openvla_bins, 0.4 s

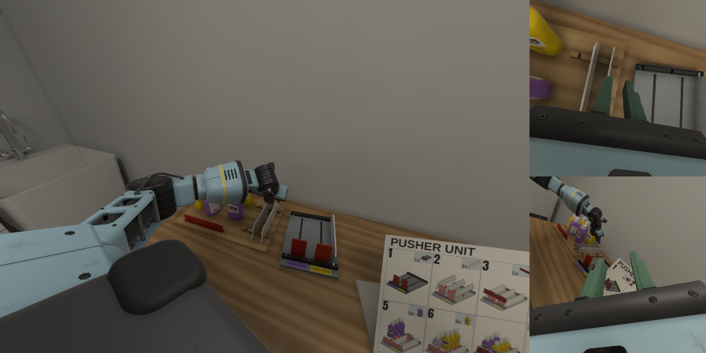R 345 200 161, -41 -48 77, 66 -74 -12, 36. L 44 92 788, 20 40 89, 94 19 -29, 17. Base. Head 41 31. Camera 1432, 0 -85 -52

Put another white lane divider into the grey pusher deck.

128 128 128 128 128 128 83 119 124 130 128 129 129 40 128 128 128 128 128
